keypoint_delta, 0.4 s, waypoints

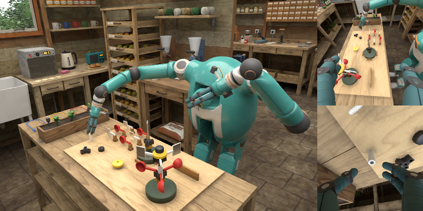R -426 625 1260, -36 92 -15, 35 -1 -94, 53, tips 0 -36 145, 12 34 146, -12 35 146. L 157 331 899, -61 62 49, 69 11 71, 126, tips 0 75 145, 12 -74 147, -12 -74 147. Base. Camera 715, -1 36 93, 100 3 0

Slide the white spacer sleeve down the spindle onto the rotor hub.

R504521499503501493498501507t500504500i500496500m500495500 L500500500500500500500500500 B500500500
